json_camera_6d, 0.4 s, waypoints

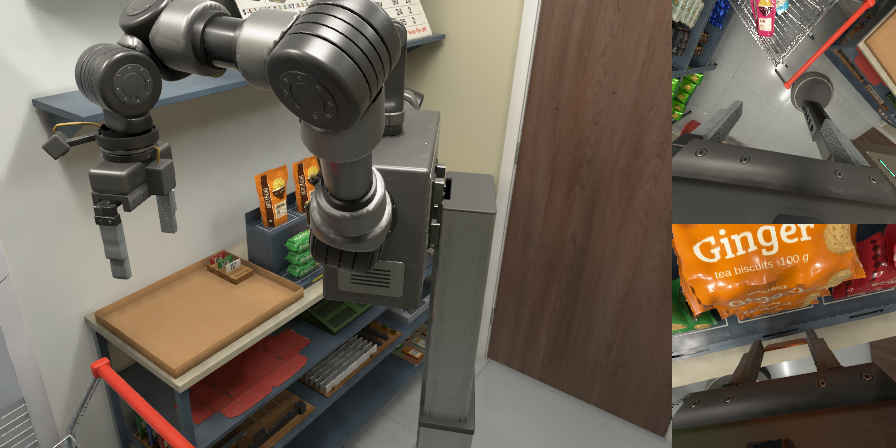R 46 73 1876, -18 69 70, 63 -47 62, 59. L -241 26 722, 0 89 45, 21 -44 87, 110. Base. Camera 1822, 0 -89 -45
{"right": {"position": [0.046, 0.073, 1.876], "rotation": [-0.755, -0.555, 0.351, 0.631, -0.467, 0.620], "gripper": 0.059}, "left": {"position": [-0.241, 0.026, 0.722], "rotation": [-0.978, -0.094, 0.185, 0.208, -0.438, 0.874], "gripper": 0.110}, "base": [0.000, 0.000, 0.000]}

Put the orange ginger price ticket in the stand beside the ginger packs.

{"right": {"position": [0.035, 0.076, 1.886], "rotation": [-0.755, -0.565, 0.333, 0.626, -0.470, 0.622], "gripper": 0.037}, "left": {"position": [-0.241, 0.027, 0.722], "rotation": [-0.978, -0.094, 0.185, 0.207, -0.438, 0.875], "gripper": 0.110}, "base": [0.000, 0.000, 0.000]}
